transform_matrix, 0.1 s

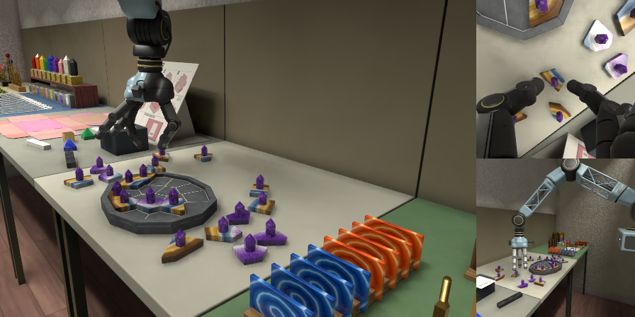R 746 191 936, -4 3 -100, -62 78 5, 35, tips 0 -30 175, 30 124 157, 0 28 178, -30 118 162. Base. Camera 279 -646 1171, 65 70 -29, 74 -68 1
matrix: -0.785 -0.619 -0.036 0.746 -0.620 0.784 0.032 0.191 0.009 0.047 -0.999 0.936; gripper: 0.035; thumb: 0.000 -0.030 0.175; index: 0.030 0.124 0.157; middle: 0.000 0.028 0.178; ring: -0.030 0.118 0.162
base: 0.000 0.000 0.000

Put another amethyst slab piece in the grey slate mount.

matrix: -0.795 -0.606 -0.026 0.761 -0.606 0.794 0.036 0.205 -0.002 0.044 -0.999 0.923; ring: -0.030 0.124 0.156
